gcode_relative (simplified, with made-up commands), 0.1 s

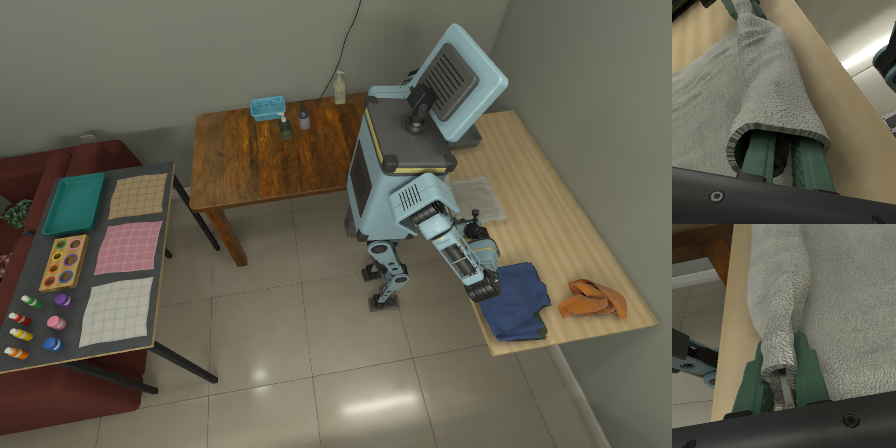R 302 -54 824, -5 84 -54, 100 7 1, 15. L 301 148 847, 0 -85 -52, -71 37 -60, 13. Base. Camera -349 -890 2207, 5 55 -83, 99 -15 -4

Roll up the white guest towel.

T1 G91 G1 X0.0 Y0.0 Z0.0 A0.0 B0.0 C0.0 S7.6
T2 G91 G1 X0.9 Y5.9 Z2.4 A-0.1 B-1.3 C-0.8 S13.3
